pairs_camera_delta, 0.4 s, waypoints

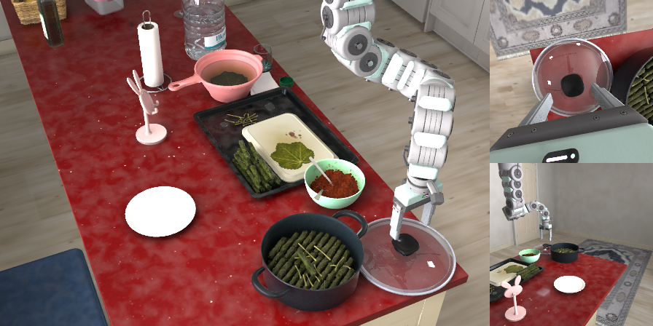R 423 162 1665, 1 75 66, -88 32 -35, 90. Base. Camera 1335, -1 -75 -66

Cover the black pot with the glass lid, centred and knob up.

position x=-1 y=+53 z=+45 rotation rx=-0.2 ry=-3.4 rz=-2.4 grip=-10 | base forward=+0 left=+0 turn_left=+0.0
